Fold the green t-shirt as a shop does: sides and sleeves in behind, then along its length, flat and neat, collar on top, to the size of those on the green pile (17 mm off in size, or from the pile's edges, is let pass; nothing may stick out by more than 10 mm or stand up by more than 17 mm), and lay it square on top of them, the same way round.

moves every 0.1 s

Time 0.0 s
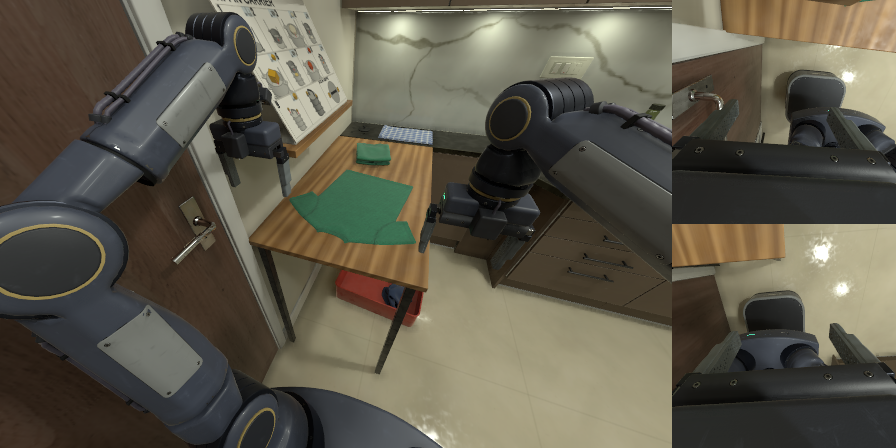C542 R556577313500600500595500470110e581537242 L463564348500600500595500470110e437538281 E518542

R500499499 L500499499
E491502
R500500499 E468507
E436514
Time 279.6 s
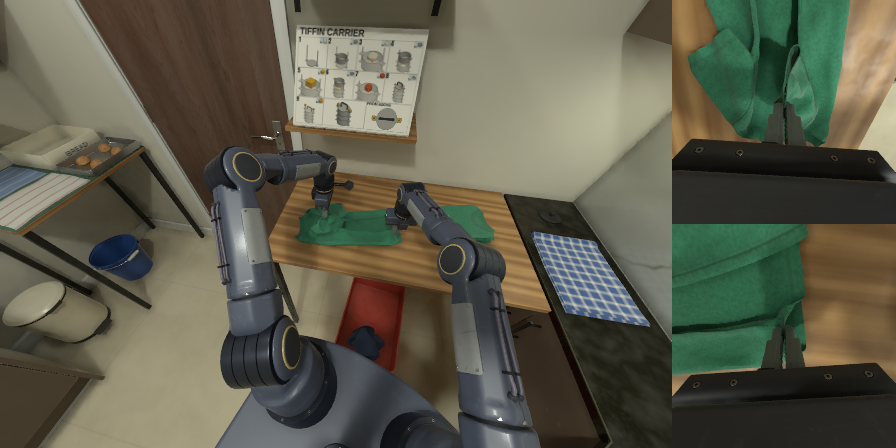C549 R561674389500599514600500497004e567596305 L492660400500600500481500402002e451569341 E529549

R500500499 L498509509500510500500
R500501499 L498509509500509500500
R500501500 L498508509500508500500
L498509508501508500500
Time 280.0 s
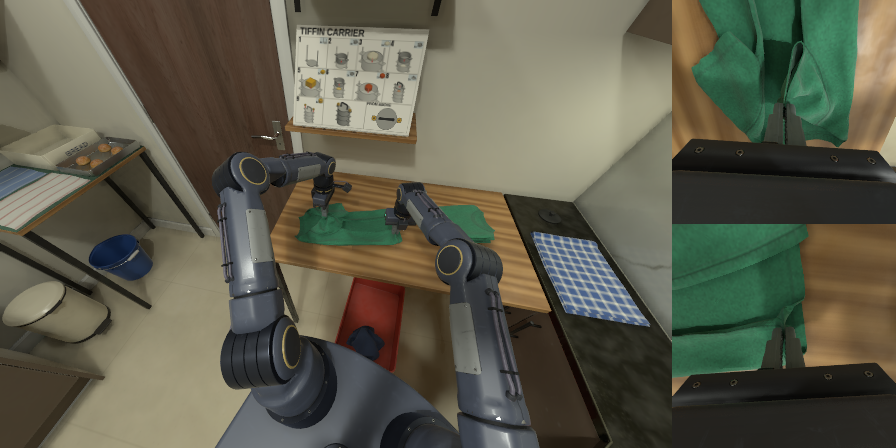C549 R561674390501599514600500497004e567597306 L491665405500600499467499405002e452574344 E529549

R500500499 L499509507501507500500
R499500499 L499508506500506500500
L499508506500506500500
R500500499 L499509506500506500500
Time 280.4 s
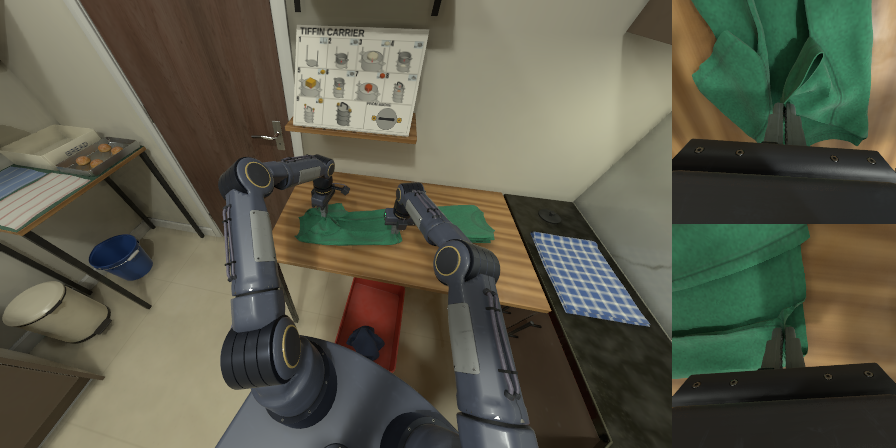C549 R560675390501599514600500497004e566598306 L490669408500600499458499409002e453579347 E529549

R500500500 L499508506501505500500
L500507505501504500500
R500500499 L500506504500504500500
L500506503500503500500
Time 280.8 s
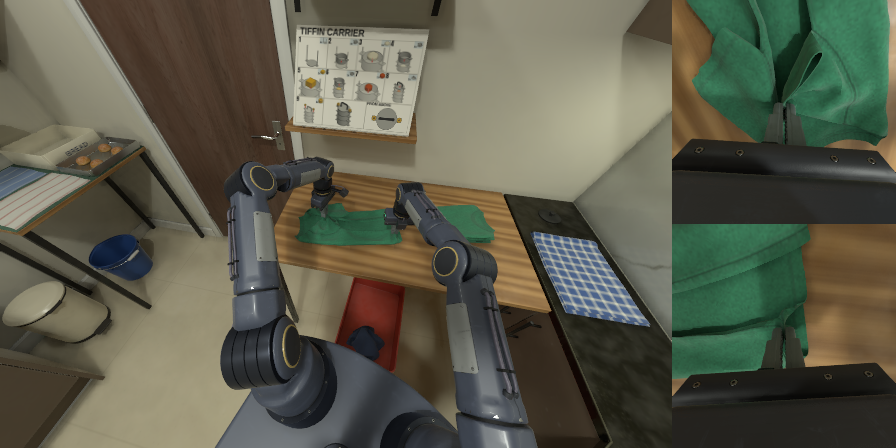C549 R560675391501599514600500497004e566599306 L490673411500600499452500413002e453583349 E529549

L500503502501502500500
L500500499
R500499498
hold
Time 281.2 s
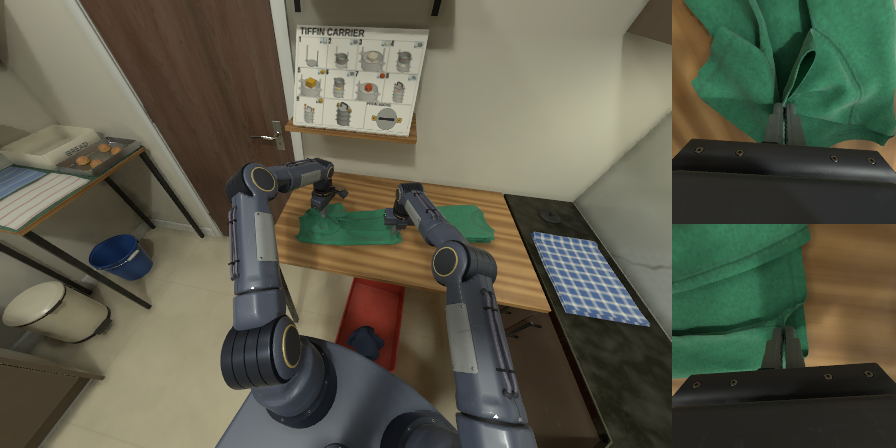C549 R560675391501599514600500497004e566599306 L490674412500600500450500413002e453584349 E529549

hold
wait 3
R500500498 L500499500
R501501498 L500500501
R501502499 L500501501
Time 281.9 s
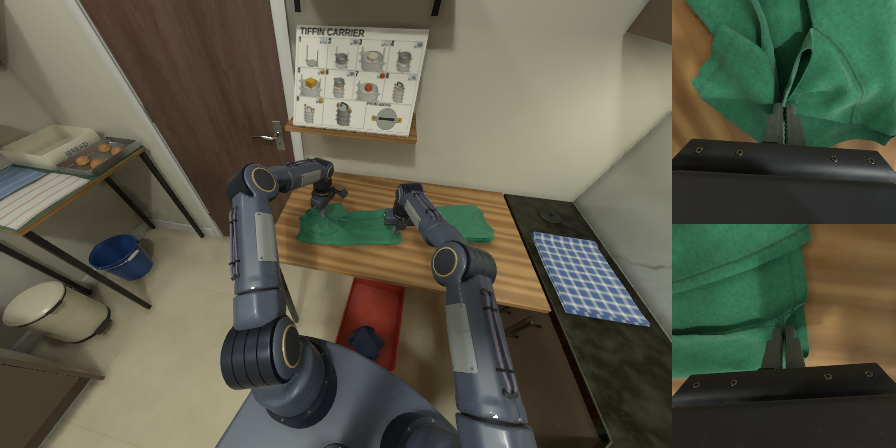C549 R560676391501599514600500497004e566600306 L490674412501600500450500413002e454584349 E529549

R501502499 L500501501500500501500
R500502498 L500501501
R501501498501499500510 L500500501500500500507
R502500498501499500505 L500499501
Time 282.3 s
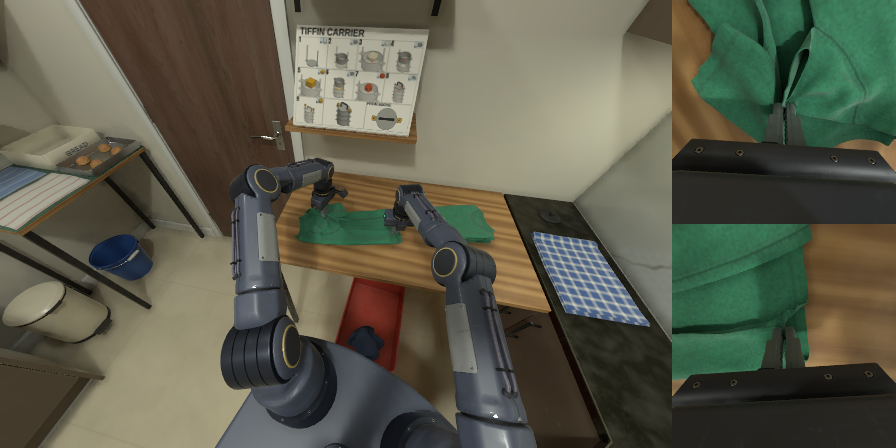C549 R561677391501599514600500498004e566600306 L490675413500600500450500413002e454585350 E529549

R503500498500500500512 L502499501500500500514
R503499498 L503499502
R503499498500500500508 L502499502500500500505
R504499498 L501499501
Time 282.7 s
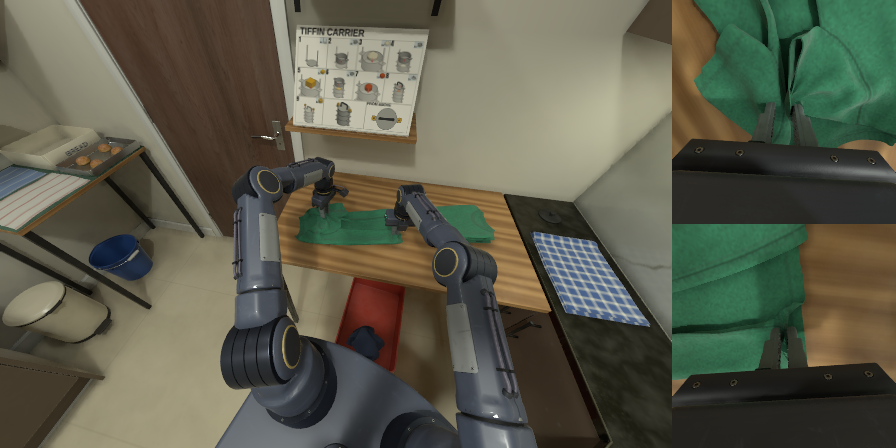C549 R562677391501599514600500498015e566600306 L490675415500600499450499413021e455587350 E529549

R504499498500500500520 L501499501500500500505
R503499498 L501499501
R502499498 L502499500
R502499498
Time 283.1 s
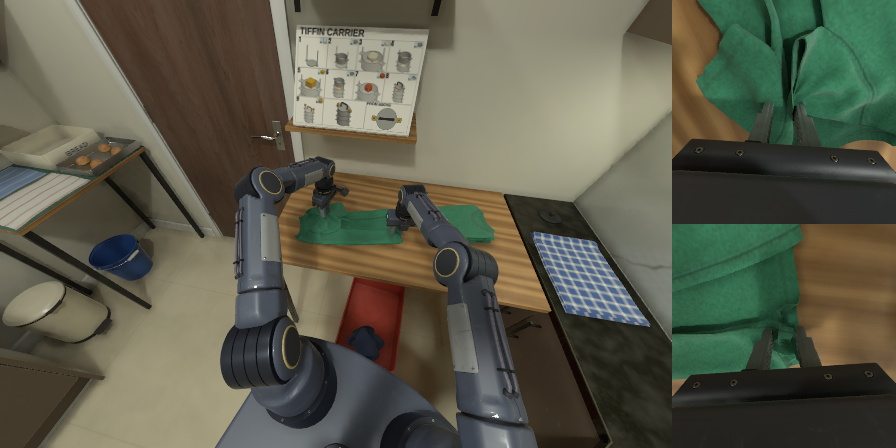C549 R563677391501599514600500498028e567600306 L491675415500600499450499413026e456587351 E529549

R503499498 L501499500
hold
R502498498 L501498500
R503496498 L502495501
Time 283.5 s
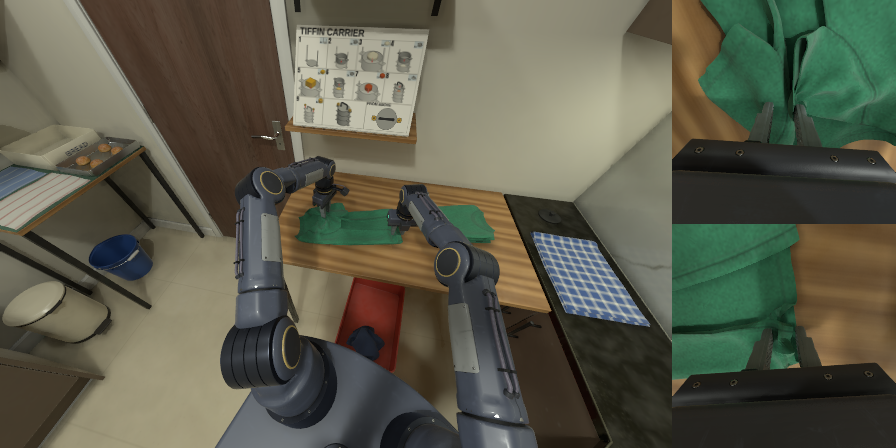C549 R564677391501599514600500498028e568600306 L491675416500600499450499413026e457588351 E529549

R504495498 L503493502
R504494498 L503493502
R504493498 L502492502
R503489498 L502489501
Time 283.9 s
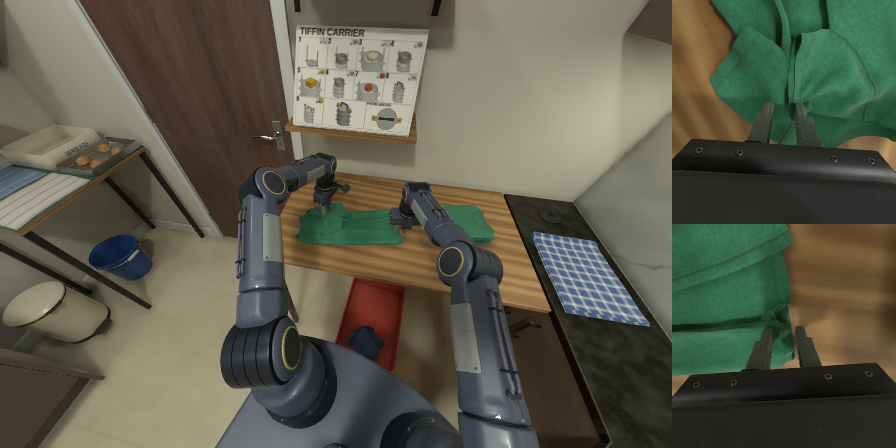C549 R566674391501599514600500498028e568599306 L492672417500600499450499413026e458588351 E529549

R501486498 L501486500501500500503
R500484498 L500484500
R500485498 L500484500
R500486498 L501485500
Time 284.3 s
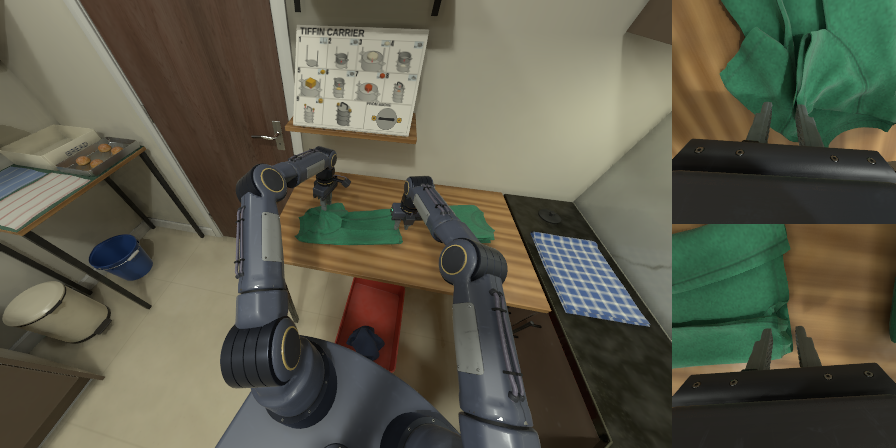C549 R566668391501599514600500498028e568596305 L492665418500600500450500413029e458585350 E529549

R500485498 L502486499
R500484498 L501486499
R500485498 L501486499
R500491498 L500490499
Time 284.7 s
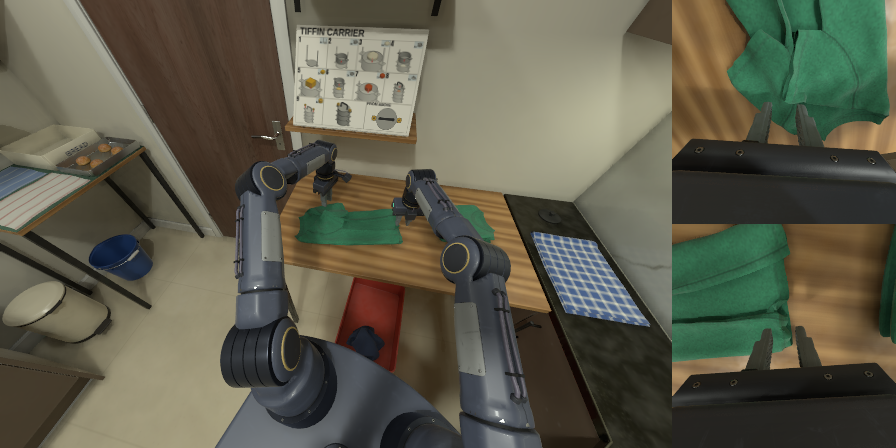C549 R565662391501599514600500498028e568594305 L493660418500600500450500413029e459583349 E529549

hold
hold
hold
hold
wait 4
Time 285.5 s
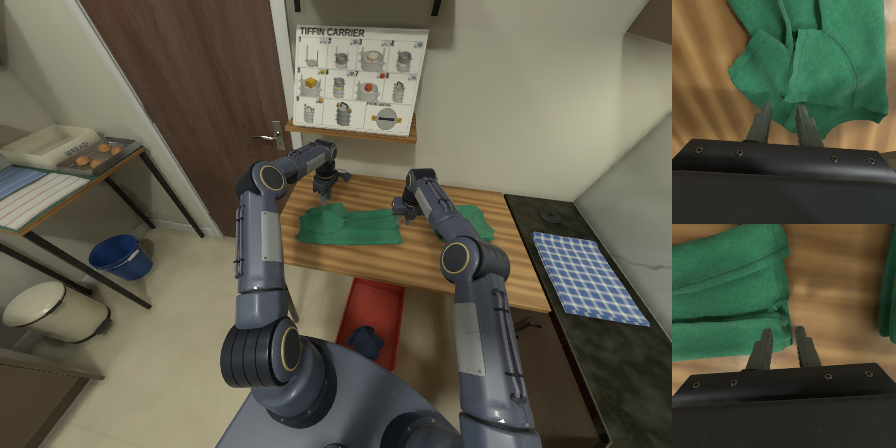C549 R565662391501599514600500498028e568594305 L492660418500600500450500413029e459583349 E529549

R500499500502500500500 L502499500500503501500
R499498504504500500500 L504500502501506501500
R499497506506500500500 L506501502502507501500
R497497507507500500500 L506501503502508502500
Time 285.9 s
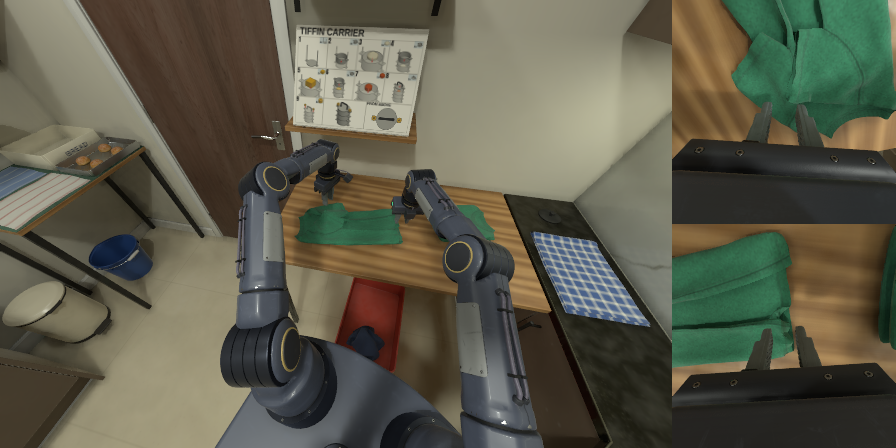C549 R565662393501598520600500498028e568592304 L494661420499600501443500418029e460584350 E529549

R497497508507500500500 L506501503502510502500
R497497510507500500500 L506501504503511501500
R497497511508500500500 L507502504503511501500
R497498511509500500500 L507502504503511502500
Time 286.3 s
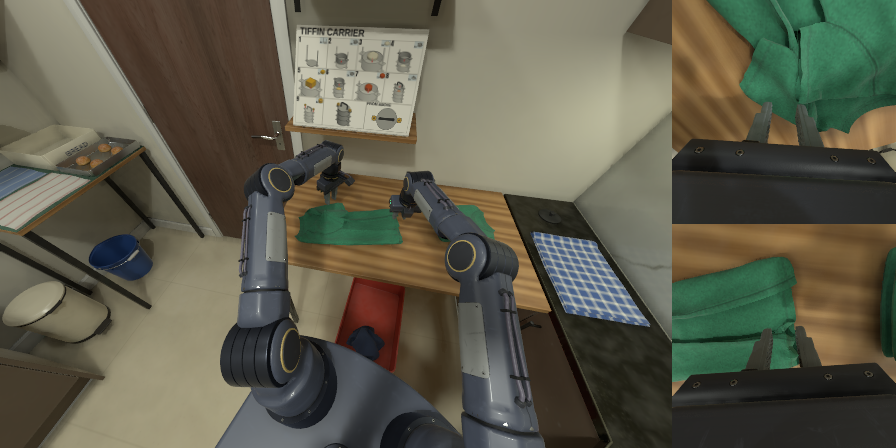C549 R563661399501595531600500498028e569590303 L497662422497600505430502428029e463585351 E529549

R498499511509500500500 L508501505503512502500
R497499512509500500500 L508501505503513502500
R497499512509500500500 L508502505503513502500
R496499512509500500500 L508502505503513502503
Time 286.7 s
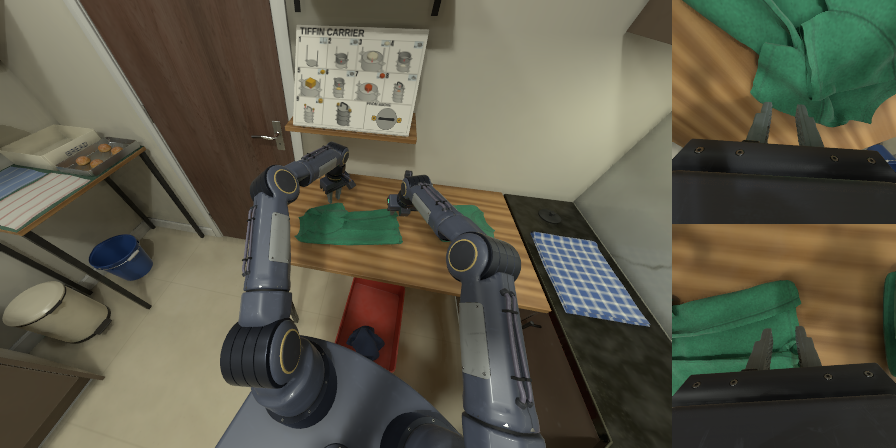C549 R562661405501590543600500498028e569589303 L500663425495599510418502443029e465587351 E529549

R496500512509500500500 L508502505504513502500
R497501512510500500500 L508502505504512502500
R497502511509500500500 L508501505503512502500e505509503
R497501511509500500500 L508501505503512502500
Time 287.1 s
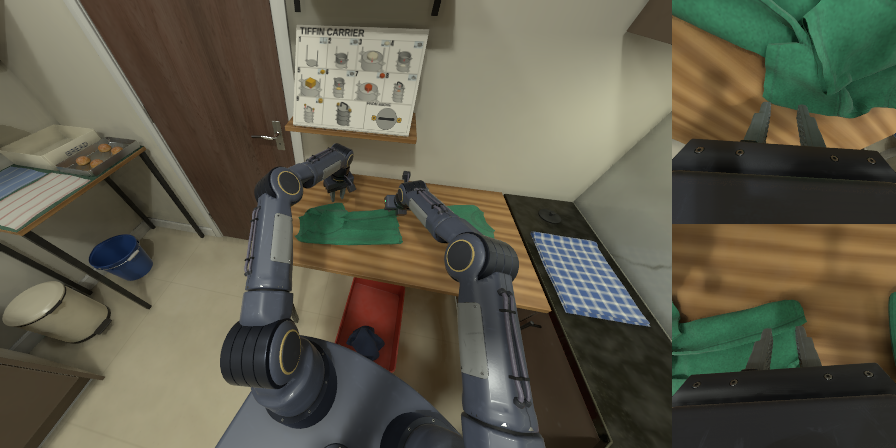C549 R560662410501584555600500498028e568589303 L503664428495599516408502460032e467588352 E529549

R497502511508500500500 L507502504503511502500
R497502510508500500500 L508501504503511502500
R498502508507500500500 L506501504502510502500
R498501507507500500500 L506501503502509501500
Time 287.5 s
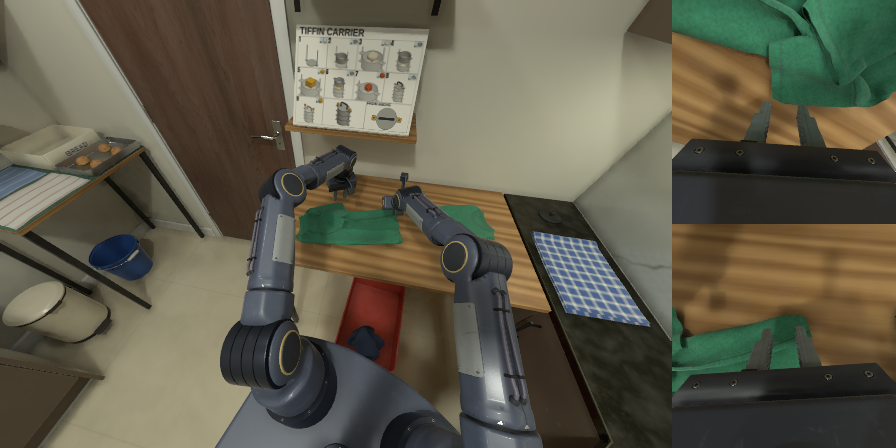C549 R559663415501577564600501498028e567591304 L506665430495598520403500475032e469590352 E529549

R498502506506500500500 L505500502502507501500
R498502505505500500500 L504500502502506501500
hold
R500499500 L501499499
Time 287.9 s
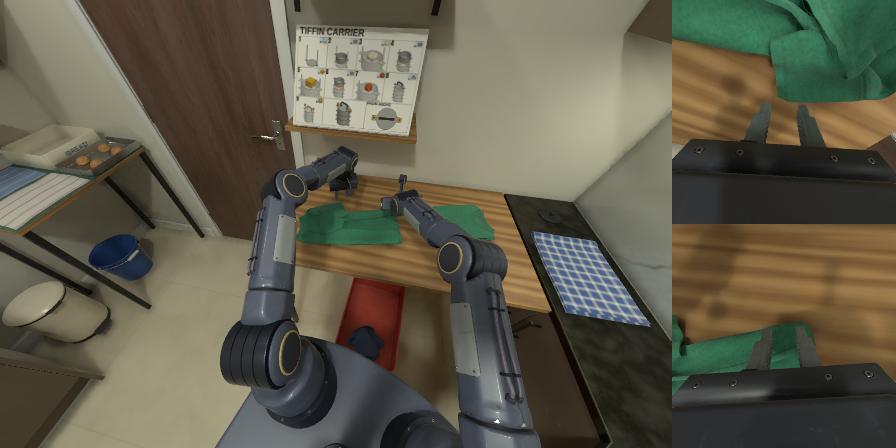C549 R558664417501573568600501498028e566592304 L508666431495597522402500482032e470591353 E529549

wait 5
L500498498
hold
hold
hold
R500501498 L501502498
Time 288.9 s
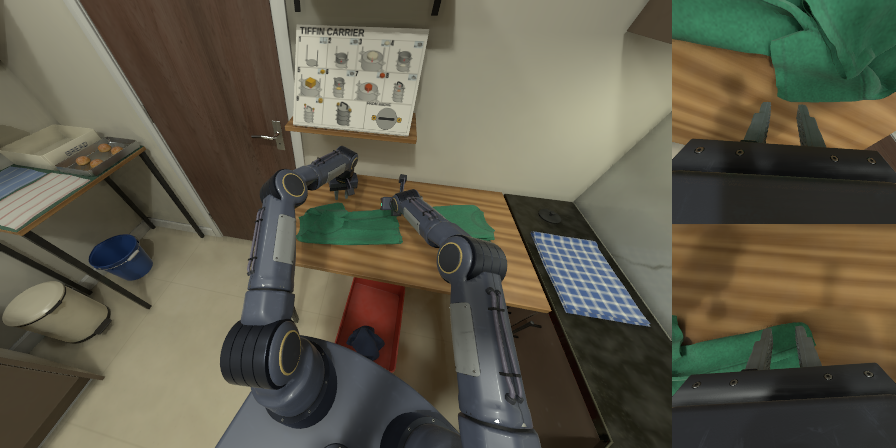C549 R558664418501573568600501498028e566592304 L508665431496597522402500482032e470590353 E529549

R500505497 L502505498500498500500
R500508497 L502508499500497500500
R501508497 L502508499500496500500
R500509497500500499500 L502510498500496500500
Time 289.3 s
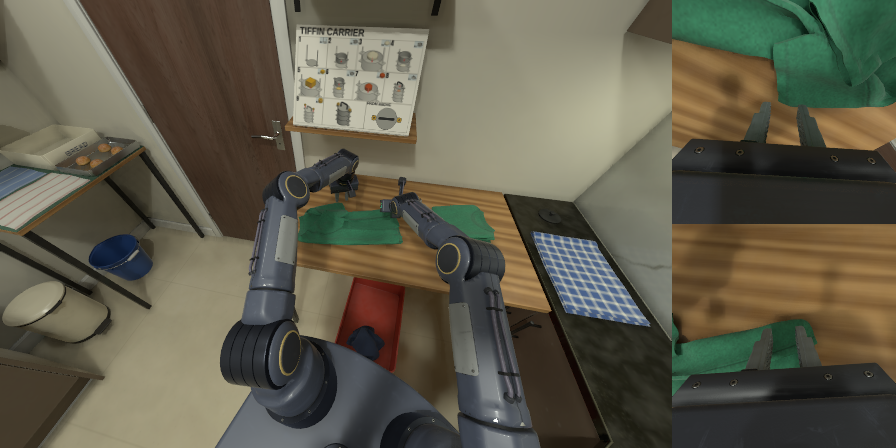C549 R558667417501573568600501498028e565593305 L508669431495597522402500478032e471592353 E529549

R500511496 L502510499500496500500
R500511496 L502510499500495500500
R500510496 L502511498500495500500
R500510497 L502510498501496500500
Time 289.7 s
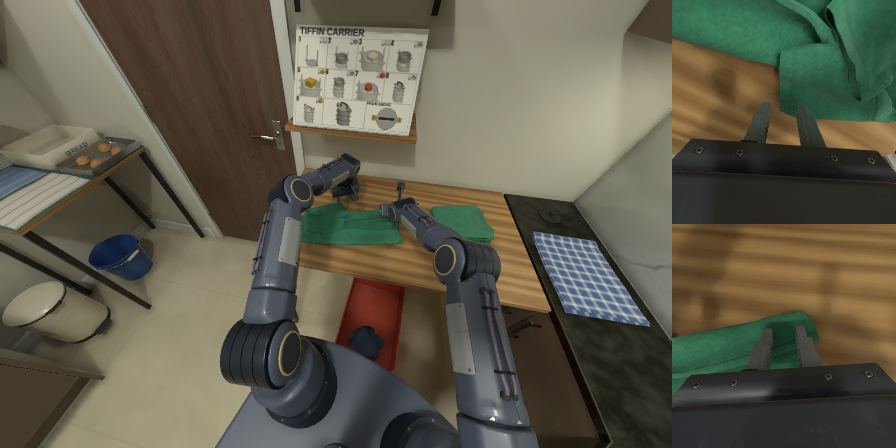C549 R558672416502573568600500498028e565595305 L509674431493598521404500471032e473596354 E529549

R500509497 L501509499501496500500
R500507497 L502508499500497500500
R500506497 L502506499500497500500
L501502498
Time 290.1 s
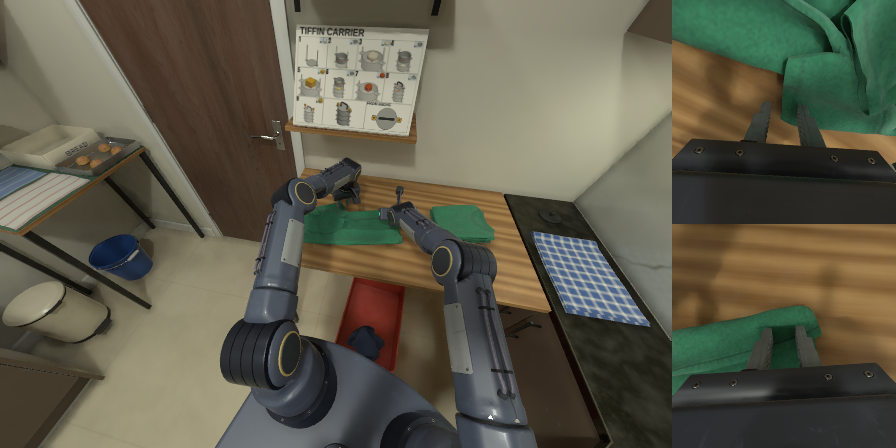C549 R558676416502573568600500498028e564597306 L510678432492597521406500466032e475598354 E529549

R500500498501500500497 L500500498
hold
hold
R500499498500500500496
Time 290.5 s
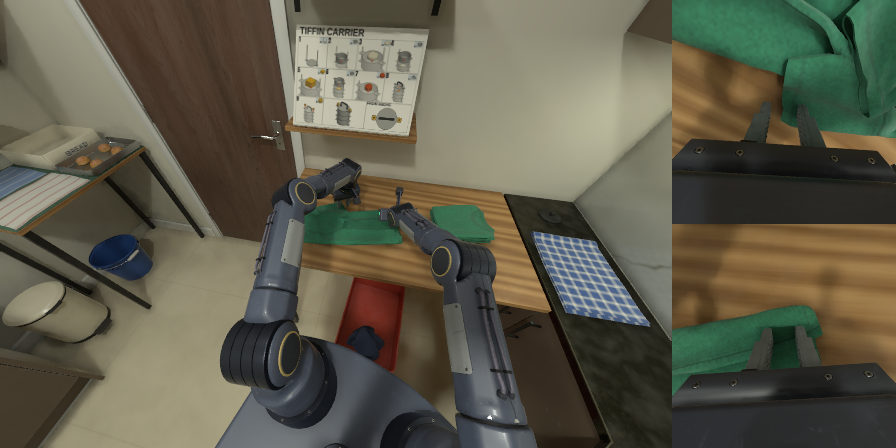C549 R558676416502573569600500498028e564597306 L510678431492597521406500466032e475598354 E529549

R500499498500500500508
hold
hold
hold
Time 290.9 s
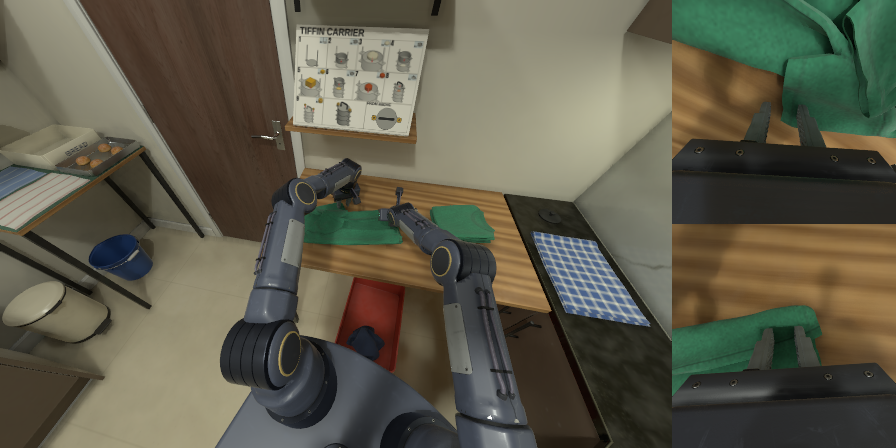C549 R558676416502573568600500498026e564597306 L510678431492597521406500466032e475598354 E529549

hold
hold
R501500499 L500500498
R501501499 L500502498
R500502498 L500503499
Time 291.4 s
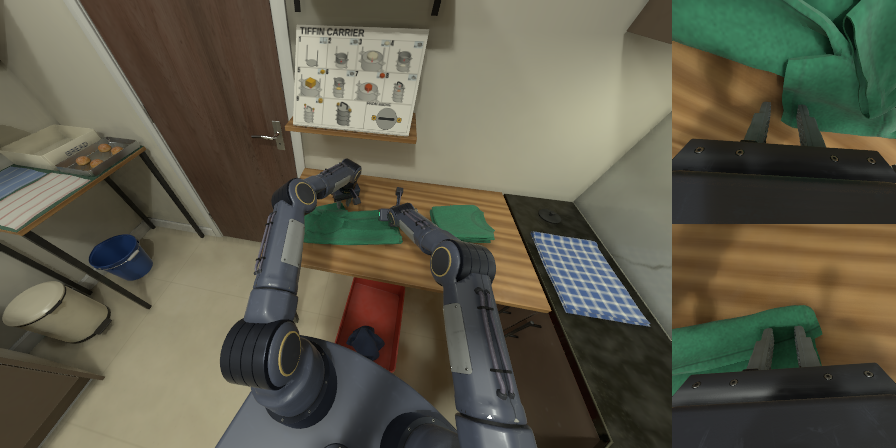C549 R558677416502573569600500498026e564597306 L510678432492597521406500466032e475598354 E529549

R500503498 L500503498
L500503498
R500503498499501500497 L500503499500500500496
L500503498
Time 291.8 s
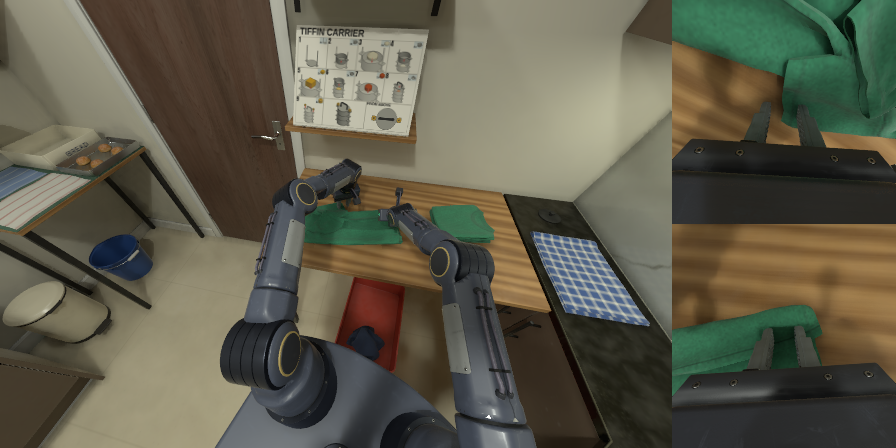C549 R558677416502573569600500497026e564598306 L510678432492597521406500466030e475599355 E529549

R501503498499500500493 L499503498500500499492
L499503498
R501503498500500500496 L499502498500500500496
R501503498 L498502498
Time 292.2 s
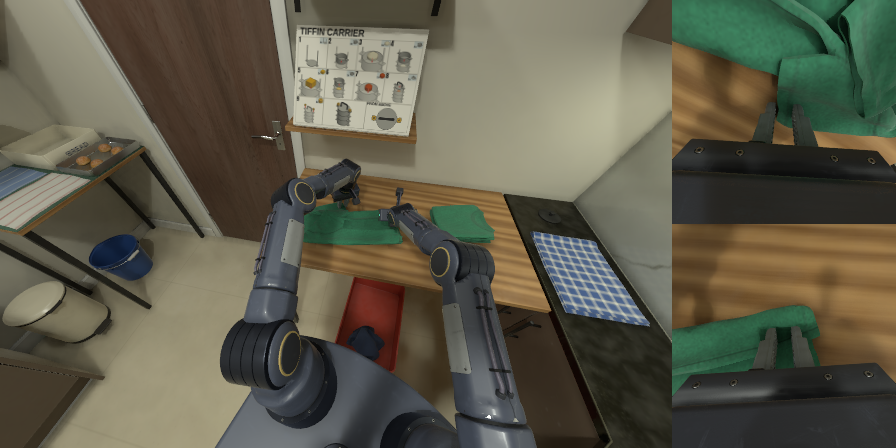C549 R558677416502572569600500497018e564598306 L509678432492597521406500466020e475598355 E529549

R501503498499500500496 L498502498500500500495
L497502497
R501503498499500500496 L498503497500500499496
L497502497
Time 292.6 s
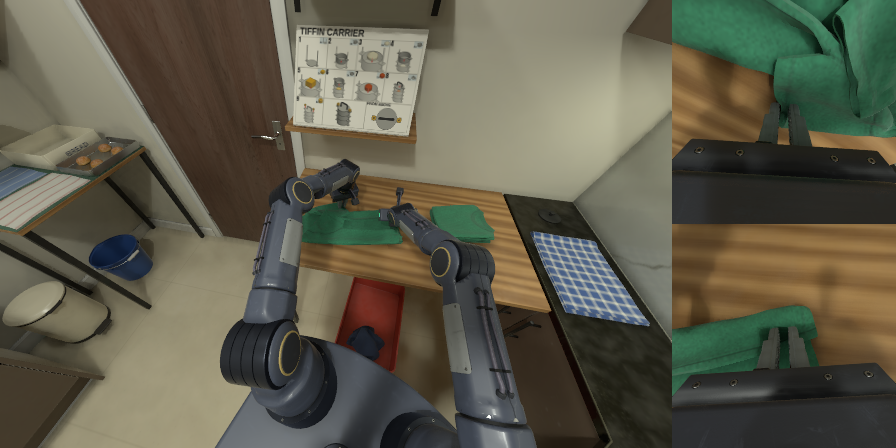C549 R558677416502573569600500497011e564598306 L508678431493597522406500466011e474597355 E529549

R501503498500500500497 L498502498499500500497
R502503498 L498502498
R502503498499500500495 L498502498500500500495
L497502497
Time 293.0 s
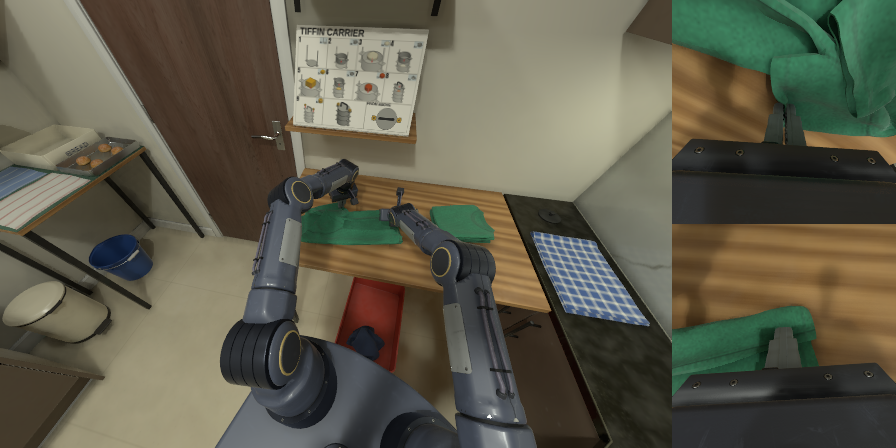C549 R559677416502573569600500497000e564598306 L507678431493597521406500466002e473597355 E529549

R502503497 L496502497
hold
hold
hold
hold
L499503498
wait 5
L499502498
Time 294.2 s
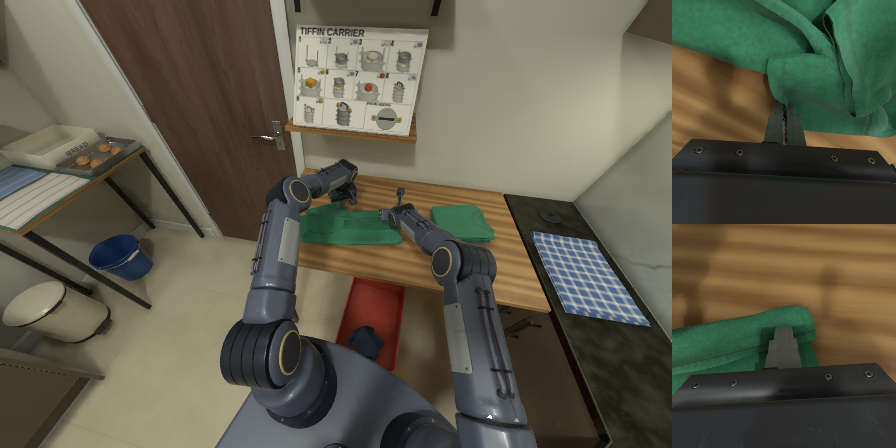C549 R559677416502573569600500497000e565598306 L507678431493597521406501466002e472596355 E529549

R501502497 L498500500501499500500
R501500497 L497498503501498500500
R501499497 L496494505502497499500
R500497496 L497491506503497499500
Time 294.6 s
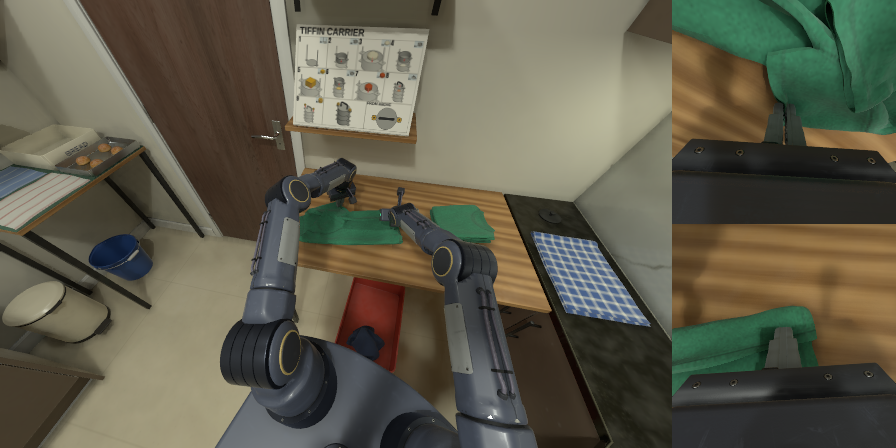C549 R559677415502573568600500497000e565597306 L505677432493597523407502463002e471596354 E529549

R500495496 L497489507503496499500
R500494497500499499500 L497489507503496498500
R500494497 L497489507503496498500
R499494497500500500500 L496489507503495498500
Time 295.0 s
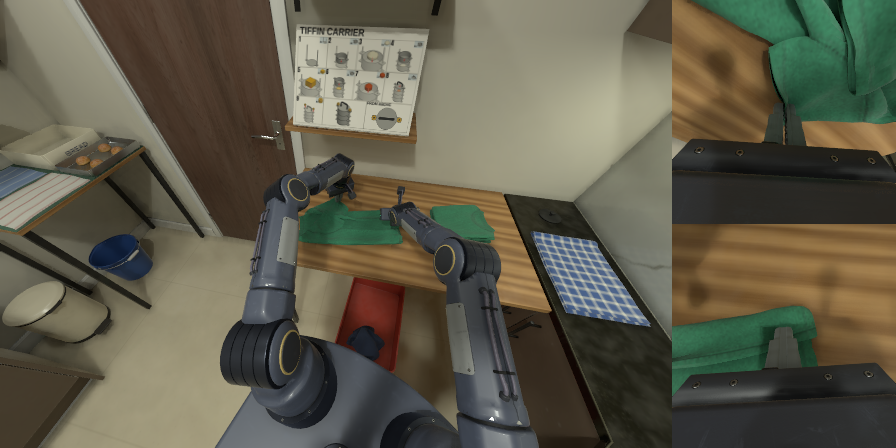C549 R559675415502573568600499498000e565595305 L504673436494596527410506457002e471595354 E529549

R500494497 L496490507503495498500
R500495497 L497491507503496499500
R499495497 L498492505502497499500
R499496497 L499493503502498499500
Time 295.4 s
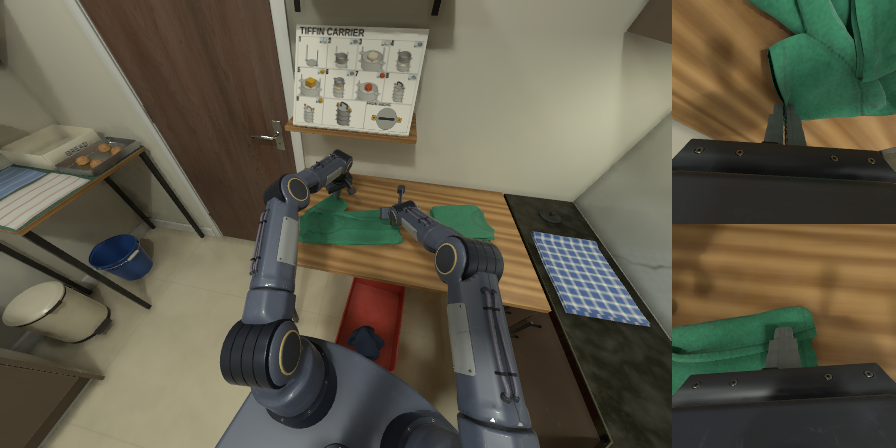C549 R559673414502573568600500498000e564593305 L503670439494595529412509453002e471595354 E529549

hold
L499498499501499500500
hold
L500499499
hold
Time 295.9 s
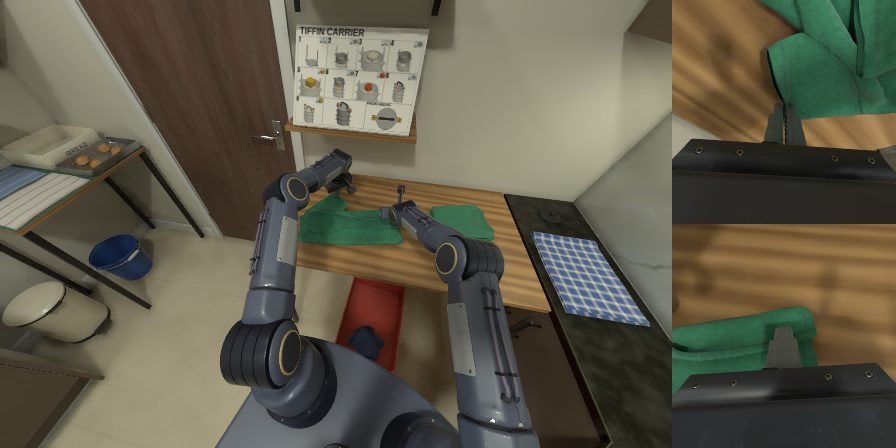C549 R559673414502573568600500498000e564592305 L502669440494595531413510452002e471594354 E529549

hold
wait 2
R500499500499500500510
R499499501498500500523
R498499503
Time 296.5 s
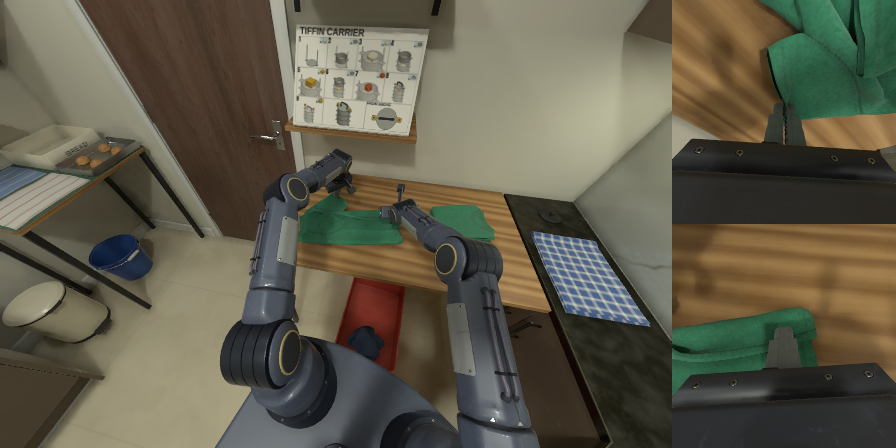C549 R558673414502574567600499498000e565594305 L502669440494595531413510452002e471594354 E529549

R497498503499500500537
R498498503498500500500
R498498503498500500521
R498499502498500501500
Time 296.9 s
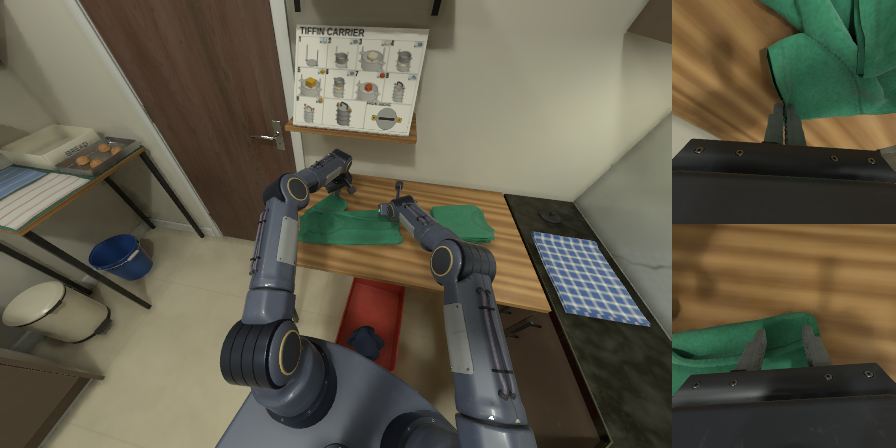C549 R557672416502576565600499498046e564597306 L502669440494595531413510452002e471594354 E529549

R499499502
R500502500
R500504499
R500505499
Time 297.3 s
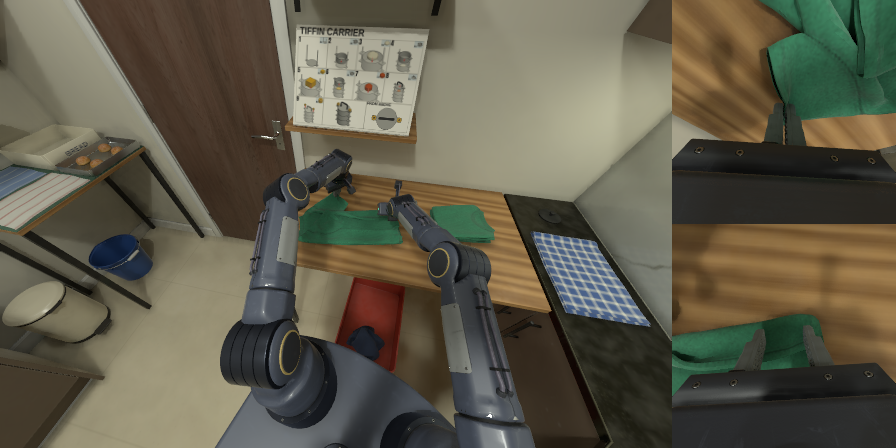C549 R557673417501577564600500498046e563600306 L502669440494595531413510452002e471594354 E529549

R500507498
R500506498
R501505498
hold
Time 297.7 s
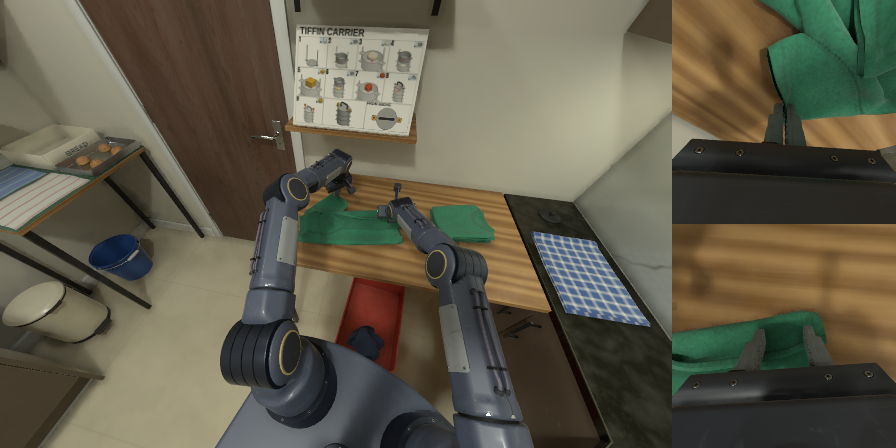C549 R557676418502577564600500498046e563602307 L502669440494595531413510452002e471594354 E529549

R500500498
hold
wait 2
R500501498
R500502498
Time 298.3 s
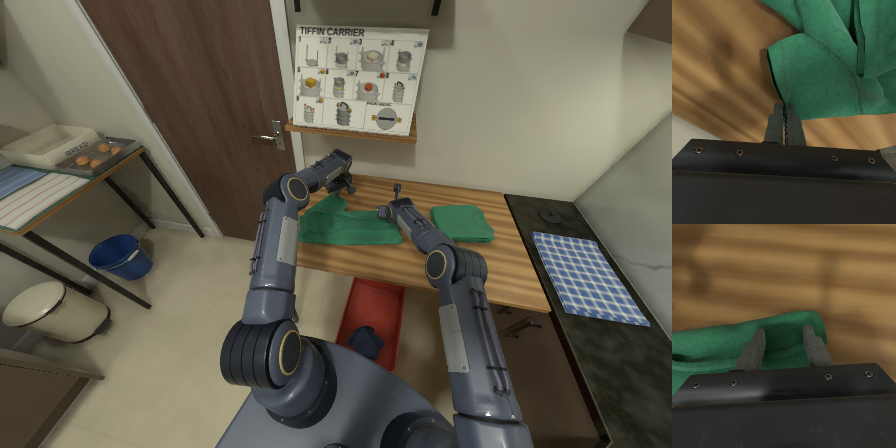C549 R557677418502577564600500498046e563603307 L502669440494595531413510452002e471594354 E529549

R501503498
R500503498
R500503498
R500504498499500500494
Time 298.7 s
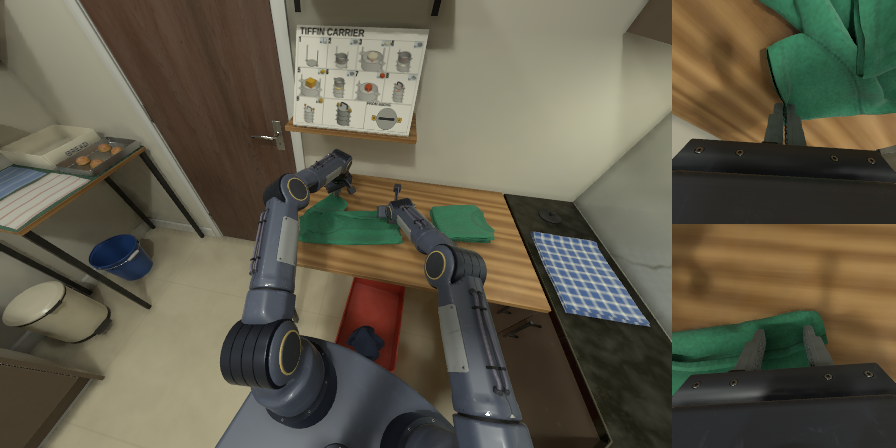C549 R557677418502576564600500498046e563603307 L502669440494595531413510452002e471594354 E529549

hold
hold
hold
R500504497500500500495
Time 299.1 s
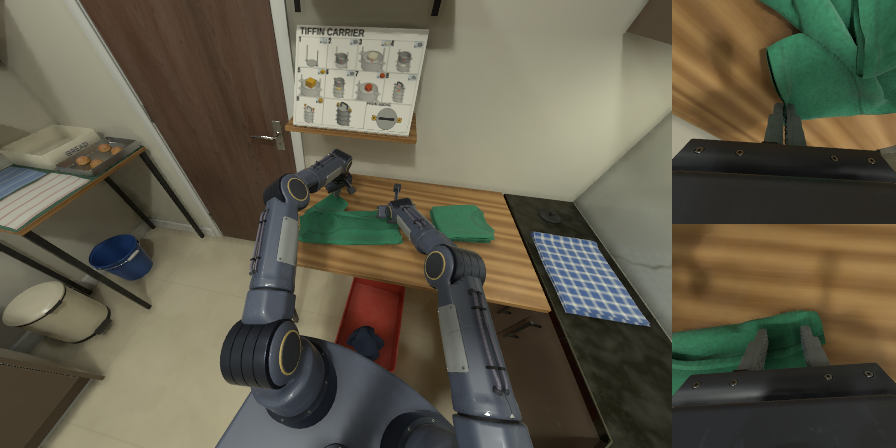C549 R557677418502576564600500498036e563603307 L502669440494595531413510452002e471594354 E529549

hold
R500504497499500500494
hold
R500504497499500500495
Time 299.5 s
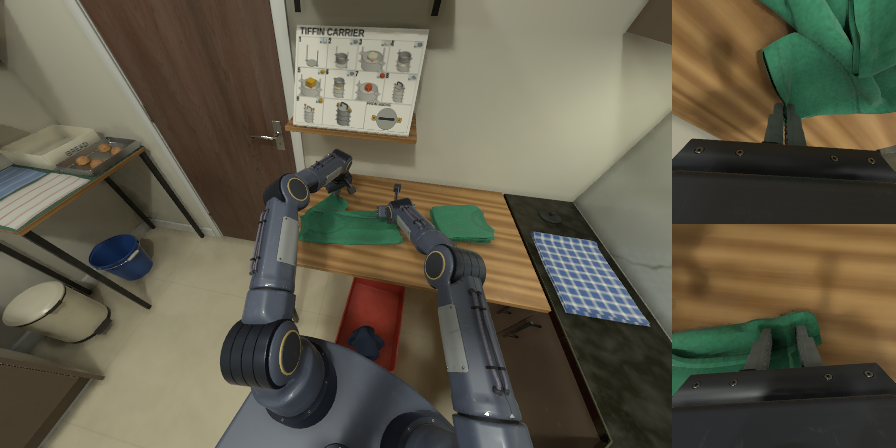C549 R557677418502576565600500497026e563603307 L502669440494595531413510452002e471594354 E529549

hold
R500504497499500500494
hold
R500505497499500500495
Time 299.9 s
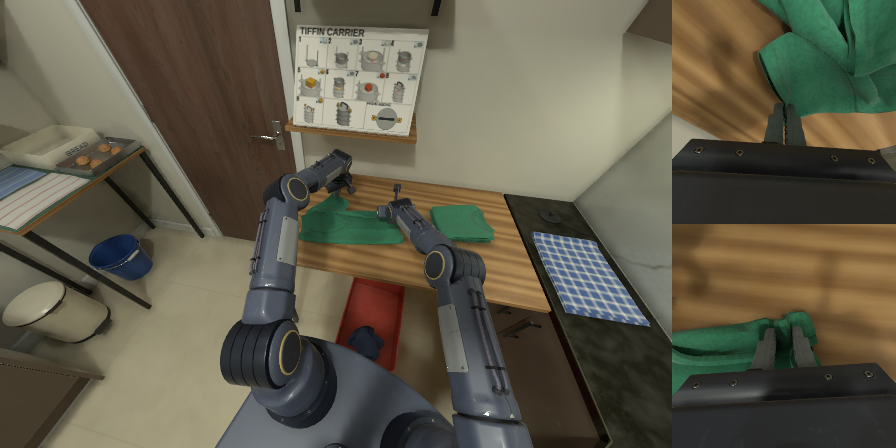C549 R557677418502576565600499497017e563603307 L502669440494595531413510452002e471594354 E529549

hold
R500504497499500500495
hold
R500505497499500500496
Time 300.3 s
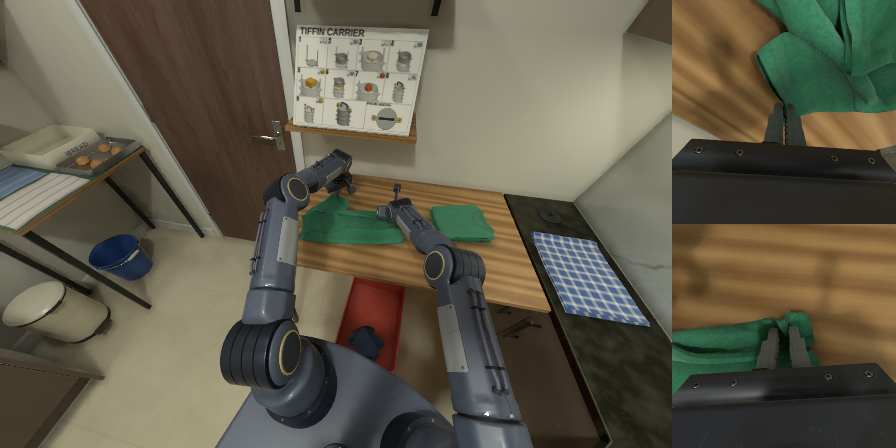C549 R557677418502576564600499497009e563603307 L502669440494595531413510452002e471594354 E529549

hold
R500504497
hold
hold
hold
hold
hold
hold
hold
R500505497
hold
R500504497
hold
hold
hold
hold
hold
hold
R500505497
hold
R500504497
hold
hold
hold
hold
hold
hold
R500505497
hold
R500504497
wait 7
R500505497
hold
hold
R500504497
hold
hold
hold
hold
hold
hold
R500505497
hold
hold
R500504497
hold
hold
hold
hold
hold
R500505497
hold
hold
R500499497
R500499496
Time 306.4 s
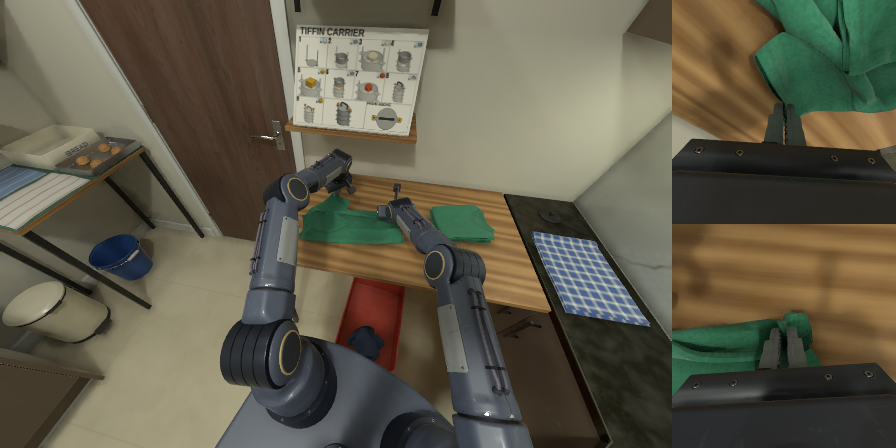C549 R557677418502577564600499497008e563603307 L502669440494595531413510452002e471594354 E529549

R500497495
R500493495500500501500
R501490496500500501495
R501490496
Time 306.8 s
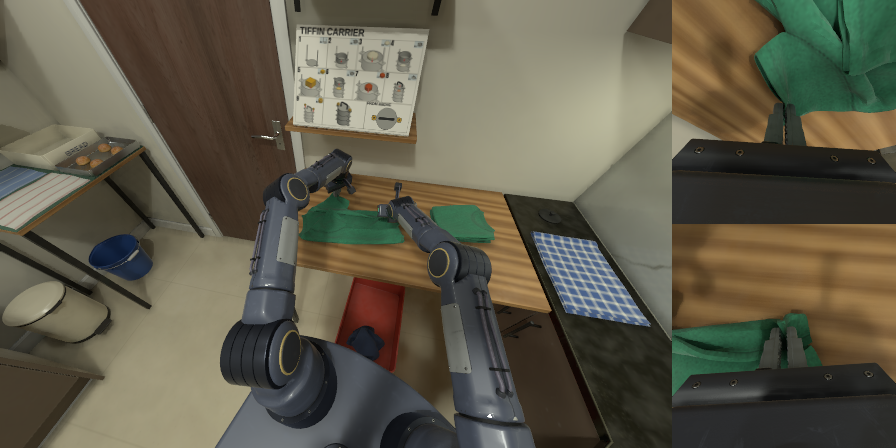C549 R557674416502577564600500497008e564600306 L502669440494595531413510452002e471594354 E529549

R501491497
R500492497
hold
hold
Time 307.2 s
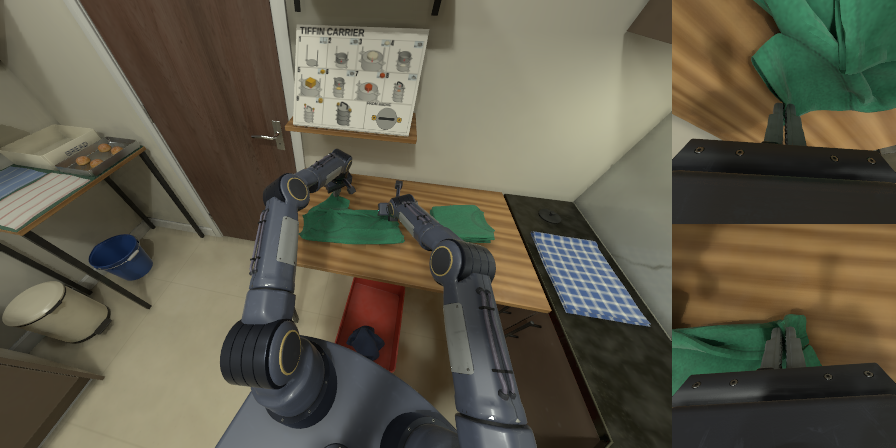C549 R557672416502577564600500497005e564597306 L502669440494595531413510452002e471594354 E529549

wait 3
R501501499
R501503500
R501504500
R501504499
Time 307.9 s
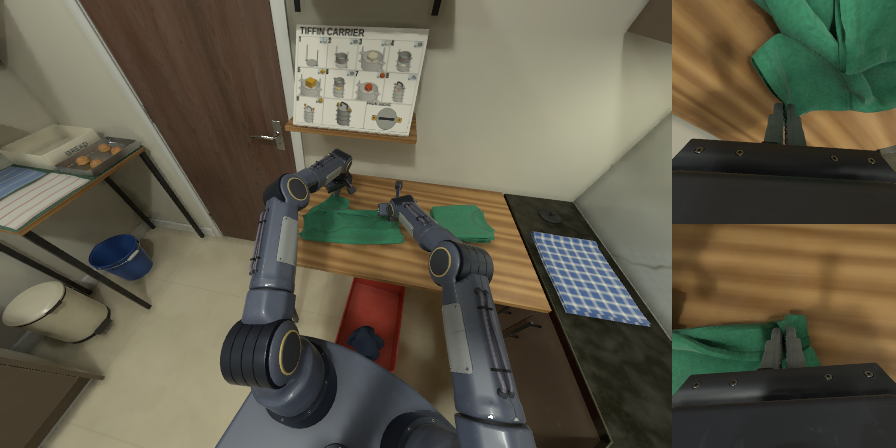C549 R557673417502577564600500497005e564599306 L502669440494595531413510452002e471594354 E529549

R502504499
R502504500501499500510
R502502499501499500504
R502500498500500500511
